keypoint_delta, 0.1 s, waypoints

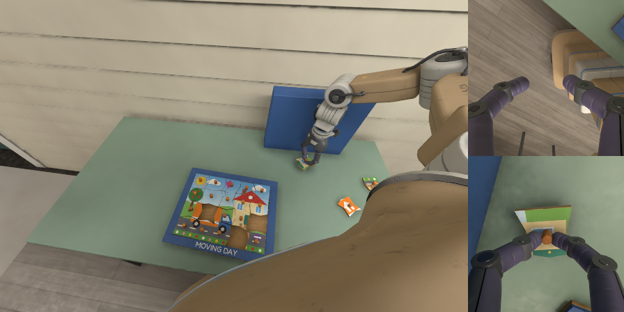R 292 586 447, 0 100 0, 28 0 -96, 8, tips 0 -12 146, 0 13 147. L -402 300 29, 1 100 0, 87 -1 48, 35, tips 0 26 146, 0 -26 146. Base. Head -31 52. Camera 627, 0 78 62, 100 0 0

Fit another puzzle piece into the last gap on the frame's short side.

R468472464505499492497499506t500505498i500493497 L500500499503500503495500499t500501500i500500500 B500500500 E501500
